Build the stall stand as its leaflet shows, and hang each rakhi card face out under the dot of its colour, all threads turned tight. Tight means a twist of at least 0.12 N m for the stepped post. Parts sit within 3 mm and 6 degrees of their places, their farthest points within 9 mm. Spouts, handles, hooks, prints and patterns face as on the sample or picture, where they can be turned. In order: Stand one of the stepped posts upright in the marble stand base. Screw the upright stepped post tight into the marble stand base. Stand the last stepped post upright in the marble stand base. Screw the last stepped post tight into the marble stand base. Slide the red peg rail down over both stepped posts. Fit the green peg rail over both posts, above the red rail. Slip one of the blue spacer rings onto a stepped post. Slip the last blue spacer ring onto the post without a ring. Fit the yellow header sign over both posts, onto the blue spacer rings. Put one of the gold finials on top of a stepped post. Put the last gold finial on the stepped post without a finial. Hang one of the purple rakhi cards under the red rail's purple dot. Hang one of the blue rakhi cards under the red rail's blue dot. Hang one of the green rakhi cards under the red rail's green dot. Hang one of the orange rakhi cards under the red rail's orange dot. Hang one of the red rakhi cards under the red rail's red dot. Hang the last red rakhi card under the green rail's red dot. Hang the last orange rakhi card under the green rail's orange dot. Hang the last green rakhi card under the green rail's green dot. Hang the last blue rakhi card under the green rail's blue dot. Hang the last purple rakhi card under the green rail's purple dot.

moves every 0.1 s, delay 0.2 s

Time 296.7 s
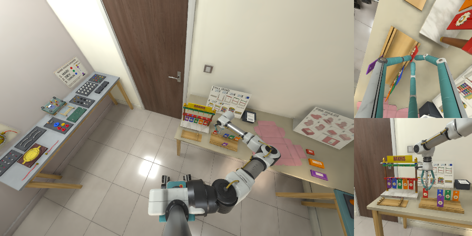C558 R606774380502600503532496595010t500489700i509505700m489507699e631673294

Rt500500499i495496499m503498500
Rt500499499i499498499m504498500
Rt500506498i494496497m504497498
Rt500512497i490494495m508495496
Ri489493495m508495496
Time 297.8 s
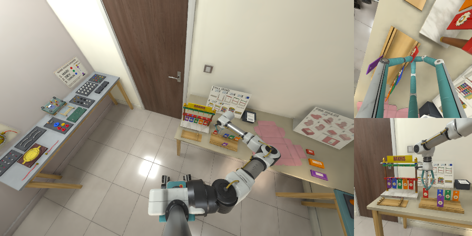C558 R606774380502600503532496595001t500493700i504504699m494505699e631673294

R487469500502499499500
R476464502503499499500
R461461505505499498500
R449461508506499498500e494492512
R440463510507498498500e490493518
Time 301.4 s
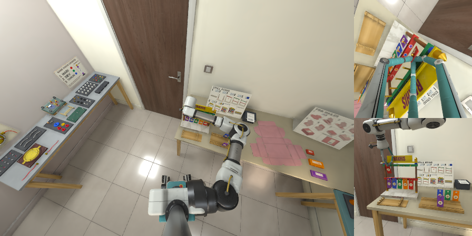C558 R532730413507591541520459589001t500493699i504504699m494504699e599668327

hold
Rt500508497i494494497m505495497
Rt500503499i498498499m502498499
Rt500499500i501500500m499500500
Rt500499500i501500500m499501500
Rt500498500i502501500m498501500
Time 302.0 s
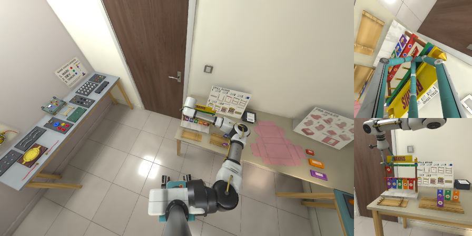C558 R532730414507591542520458588002t500493699i504505700m494505699e599669327

Rt500498500i503501500m498501500
Rt500494500i508503500m495502500
Ri511504500m495502500
Ri512503501
Ri511502502
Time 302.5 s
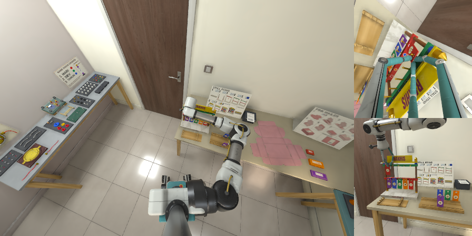C558 R532731414507591542520458588008t500489700i505506699m490506699e599669327

R498498499i510501502m500500501
R497494498501500499500i510501502
R496490495503500499500i511501502
R491488491504501498500e500495501
R488490487505503498500i498499500
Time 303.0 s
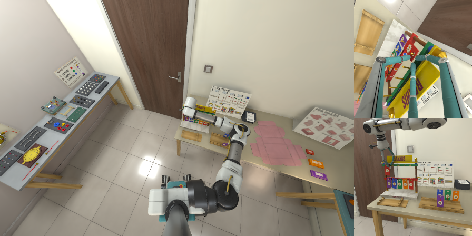C558 R532730414508590542521457588018t500485700i512508698m487508700e599668327

R486497486505504497500i494499500
R486506487504504497500i493499500
R490512490502503498500
R494514494501502499500
R498509497
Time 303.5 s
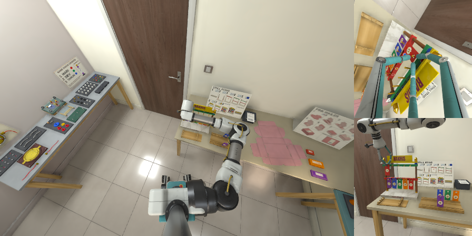C558 R528728410512587547522451584019t500485700i515508700m487508700e597668328

hold
hold
hold
hold
hold
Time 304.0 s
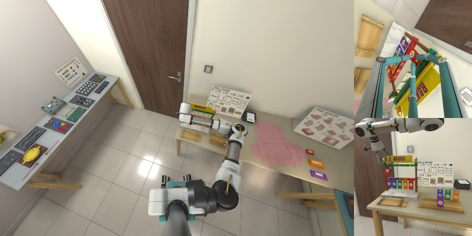C558 R527732409514587548523450584018t500485700i513508700m487508700e597670328

R499499502
R500499504
R500499506
R501498506
R500498504
hold
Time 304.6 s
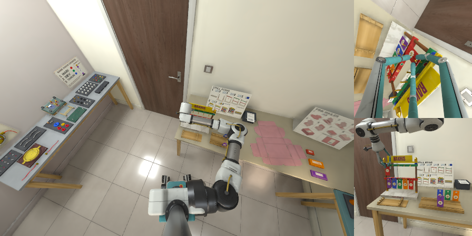C558 R528732410514587548523450584018t500485700i513508700m487508700e596670328

hold
hold
hold
hold
R497499490t500498500i501501500m498501500
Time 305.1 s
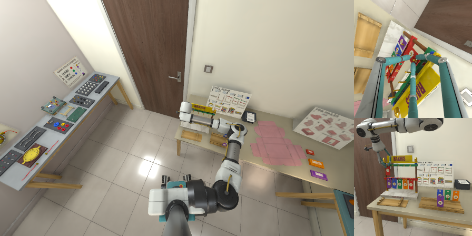C558 R528732411514587548523450584018t500485700i513508700m487508700e596670328

R495499481
R495499473e509500495
R500500470e513499493
R514502469498500501500
R530505469497501501500
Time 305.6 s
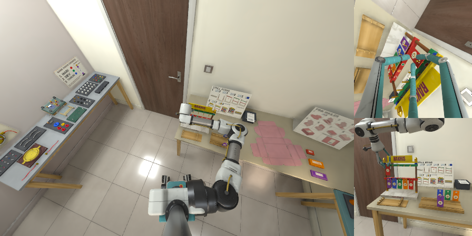C558 R527732407513587548523450584021t500483700i514509700m485509700e597671328

R547508470495501501500
R558510472494501502500
R564511474493501502500e550495458
R566511476492501502500e547494456
R566511477492501502500e544490455
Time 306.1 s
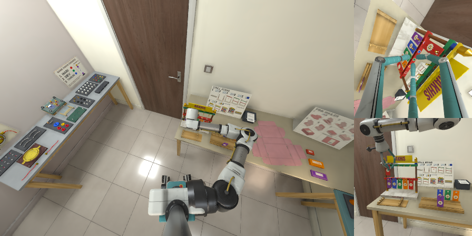C558 R540734395513589544524454585021t500483700i514509700m485509700e611671318

R566511478493501502500
R567512479493501502500
R567512480493501502500
R567512481493501502500
R567513481493501502500
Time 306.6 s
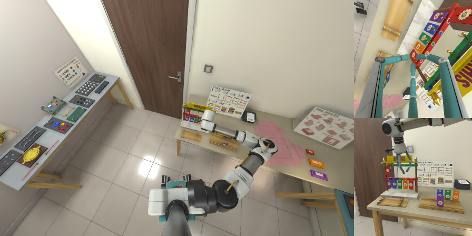C558 R568740385510593535527464589021t500483700i514509700m485509700e629667300

R567513482493501502500
R568513482493501501500
R568514482493501501500e515489466
R567514482493501502500
R567514483493501502500
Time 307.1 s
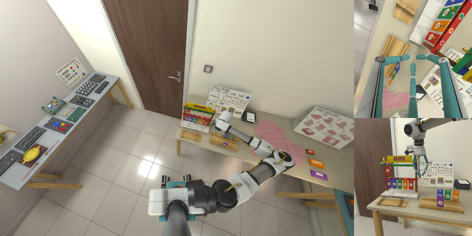C558 R596746378507597525529474592021t500483700i514509700m485509700e639664282

R567515483493501502500
R568516483493501502500
R568517484493501502500
R567517484493501502500
R565519485493501502500
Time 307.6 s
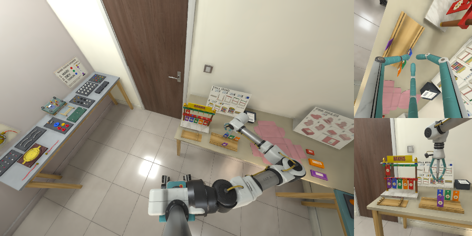C558 R624753370504599514531485594021t500483700i514509700m485509700e643662272

R560520486494501501500
R552520488495501501500
R538519491
R524516493498500500500
R511510496
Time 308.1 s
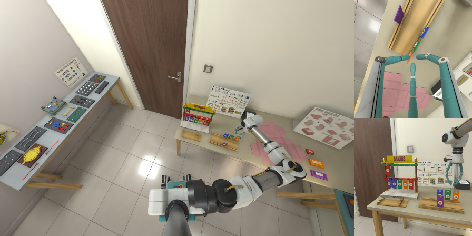C558 R650762364501600505532495594021t500483700i514509700m485509700e642663271

R504504498
hold
hold
hold
R498503499
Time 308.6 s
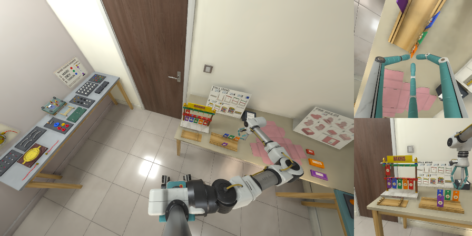C558 R656766363501600503532497595021t500483700i514509700m485509700e642664273

R498508499
R498512499501500499500
R499513499e498502507
R499512499
R499510500
hold
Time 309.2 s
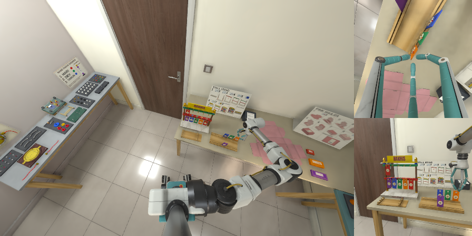C558 R656770363502600504532496595021t500483700i514509700m485509700e641665273

R499503499
hold
Rt500503500i497498500m503498500
Rt500505500i495497500m505497500
Rt500505500
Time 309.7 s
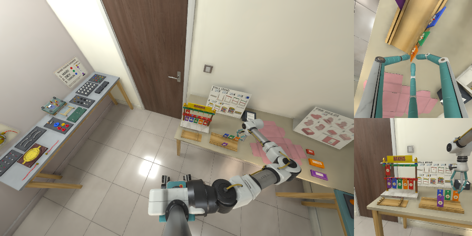C558 R656773363502600504532496595021t500483700i514509700m485509700e641665275

Rt500505500i495497500m505497500
Rt500505500i495497500m505497500
Rt500505500i495497500m505497500
Rt500502500i495497500m505497500
Rt500503499i496497498m504497498
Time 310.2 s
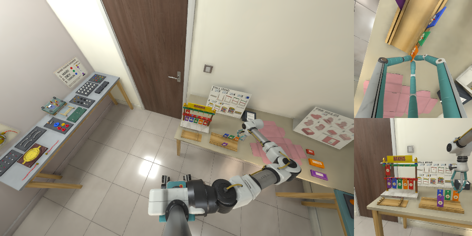C558 R656773363502600504532496595006t500490700i508505700m492505700e641665275

Rt500508497i492494496m508494496
Rt500510496i490493495m510493495
hold
Rt500510496i490493495
Rt500509497
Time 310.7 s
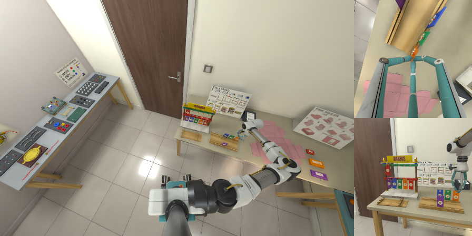C558 R656773363502600504532496595001t500492699i505504700m495504700e641665275

Ri491492495
hold
hold
R498490499
R496481498
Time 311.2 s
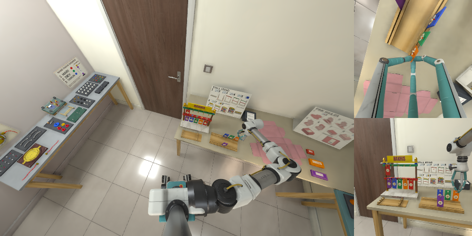C558 R656773363502600504532496595000t500492699i505504699m495504700e641665275

R488474496
R477471493501500500500m509492496
R462471491502499499500
R448471489503499499500
R438472490504499499500
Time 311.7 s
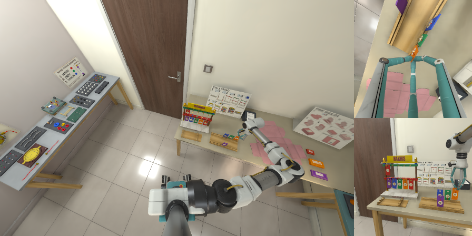C558 R652766362502600505532495594000t500492699i505503699m495503700e643662270

R433472493505499499500
R431474496505499499500
R431476499505499499500i492492496
R430477503505498499500
R430478505505498499500
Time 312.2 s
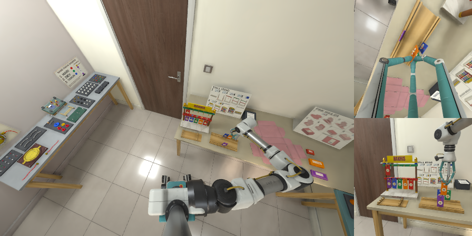C558 R630756360504599510531489594000t500492699i505503699m495503700e644660264

R430479508505498499500
R431479511505499499500e492505528
R432479515505499499500e489504535
R432479518505499499500
R433480521505498499500
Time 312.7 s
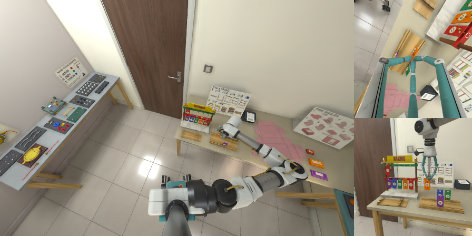C558 R602747363506598518528481594000t500492699i505503699m495503700e643662272

R434480524505498499500m508492496
R436481527505498499500
R438481530505499499500e470504551
R440482534505499499500
R441482537506499499500
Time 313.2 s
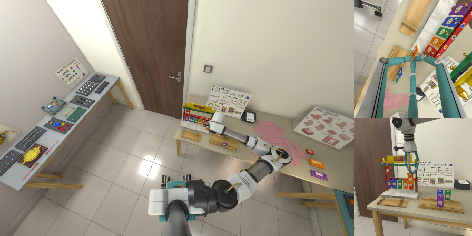C558 R575739373507597525526474593000t500492699i505503699m495503700e634665291

R444483541506499499500i493492497
R448483544506499499500
R455485544505499499500
R464488542504499499500
R476490535503499499500
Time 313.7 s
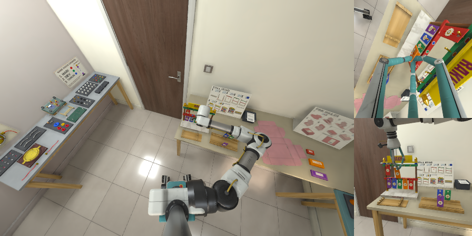C558 R551732389508594532524467591000t500492699i505503700m495503699e619666312

R486493526e483495514
R493496515502499500500e491497507
hold
hold
Ri493491496m507492496
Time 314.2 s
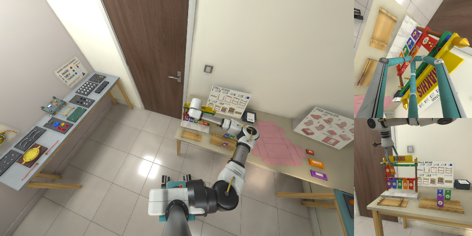C558 R542729403509593535523464590000t500492700i505503700m495503699e608665321

hold
hold
R501499503501501500500
R502499507502501500500
R503500510503501500500
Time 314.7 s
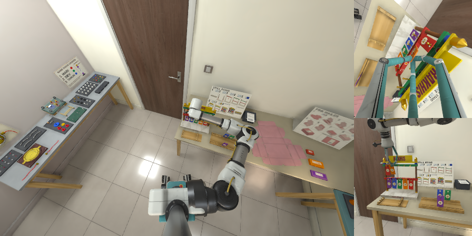C558 R542729404509593536523463590000t500492700i505503700m495503699e608666322

R502500510504500500500
R502500509504500499500
R502500507504500499500
R501500505504500499500
R500500504504500499500
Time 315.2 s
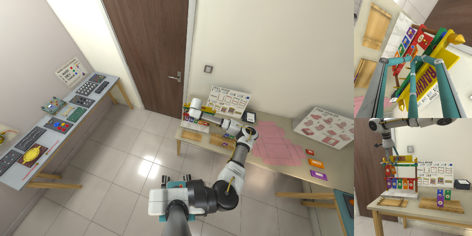C558 R543730408509592539523460589000t500491700i505503700m495503699e608667322

R500500503504500499500t500510496m506492496
R500500502
R500500501502500499500
hold
hold
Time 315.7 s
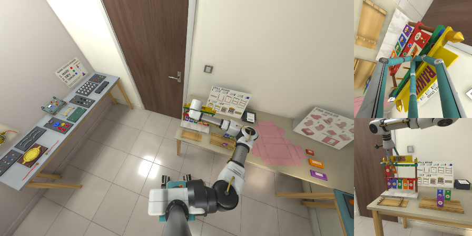C558 R544730410510589544523455586000t500491699i505502700m495502699e608668321

hold
Rt500508498i495494498m504494498
Rt500503499i498498499m502498499
Rt500499500i501500500m499500500
Rt500499500i501501500m499501500
Rt500498500i502501500m498501500
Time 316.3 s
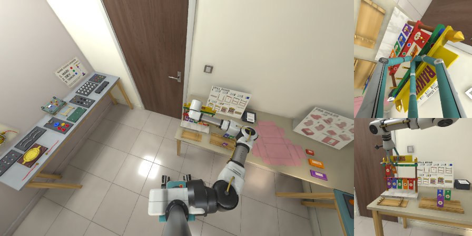C558 R544730411511589545523454586001t500491700i505503700m494503699e608668321

Rt500498500i503501500m498501500
Rt500494500i508503500m494503500
Ri510505500m494503500
Rt500497500i510505500
Rt500501500i509504501m498502500
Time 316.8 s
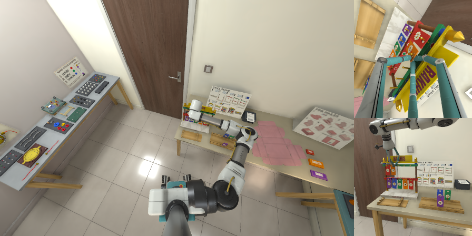C558 R544730411511589545523454586008t500487700i507504699m491505700e608668321

R498498499i509503502
R497493497502500500500
R496489495503500500500i508502502
R492488491503501499500i501500501
R488490487503501498500i496498500
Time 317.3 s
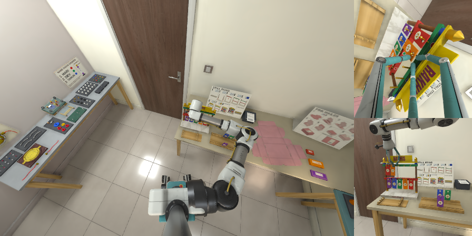C558 R544730410511588545523453586021t500485700i518510700m487508700e608668321

R485498486502501498500i495498500
R485505486501501499500
R490511490e498504501
R494513494500501500500
R498510497
